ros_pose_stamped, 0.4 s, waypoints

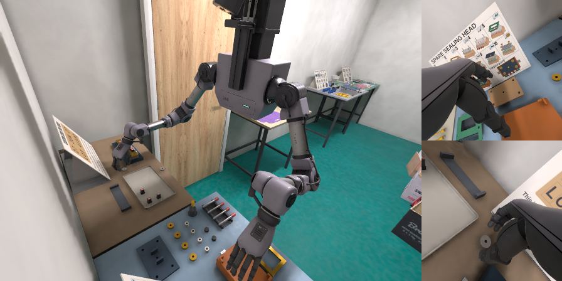R 476 -443 34, 0 0 -100, 97 23 0, 50, tips 15 13 125, 23 79 126, 5 78 126, -11 40 67, -27 38 59. L 487 386 198, 0 0 -100, -100 0 0, 96, tips 15 12 123, 26 -105 124, 5 -106 125, -16 -106 122, -40 -102 103. Base. Camera 838 516 795, -65 -56 -51, -69 72 8
right_pose: {position: {x: 0.4760, y: -0.4431, z: 0.0344}, orientation: {x: -0.622, y: -0.783, z: -0.001, w: 0.000}}
right_gripper: {position: 0.0500}
right_thumb: {thumb_x: 0.0151, thumb_y: 0.0134, thumb_z: 0.1246}
right_index: {index_x: 0.0233, index_y: 0.0787, index_z: 0.1257}
right_middle: {middle_x: 0.0050, middle_y: 0.0782, middle_z: 0.1255}
right_ring: {ring_x: -0.0113, ring_y: 0.0399, ring_z: 0.0666}
right_little: {little_x: -0.0271, little_y: 0.0380, little_z: 0.0591}
left_pose: {position: {x: 0.4869, y: 0.3861, z: 0.1982}, orientation: {x: -0.707, y: 0.707, z: 0.000, w: 0.000}}
left_gripper: {position: 0.0960}
left_thumb: {thumb_x: 0.0150, thumb_y: 0.0120, thumb_z: 0.1231}
left_index: {index_x: 0.0259, index_y: -0.1054, index_z: 0.1244}
left_middle: {middle_x: 0.0050, middle_y: -0.1062, middle_z: 0.1253}
left_ring: {ring_x: -0.0161, ring_y: -0.1063, ring_z: 0.1217}
left_little: {little_x: -0.0397, little_y: -0.1020, little_z: 0.1032}
base: {forward: 0.0000, left: 0.0000, turn_left: 0.000}

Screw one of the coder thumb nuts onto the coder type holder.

right_pose: {position: {x: 0.4767, y: -0.4437, z: 0.0314}, orientation: {x: -0.622, y: -0.783, z: -0.001, w: 0.000}}
right_gripper: {position: 0.0436}
right_thumb: {thumb_x: 0.0151, thumb_y: 0.0177, thumb_z: 0.1244}
right_index: {index_x: 0.0236, index_y: 0.0767, index_z: 0.1256}
right_middle: {middle_x: 0.0050, middle_y: 0.0759, middle_z: 0.1255}
right_ring: {ring_x: -0.0113, ring_y: 0.0399, ring_z: 0.0661}
right_little: {little_x: -0.0273, little_y: 0.0375, little_z: 0.0586}
left_pose: {position: {x: 0.4868, y: 0.3860, z: 0.1984}, orientation: {x: -0.707, y: 0.707, z: -0.001, w: 0.000}}
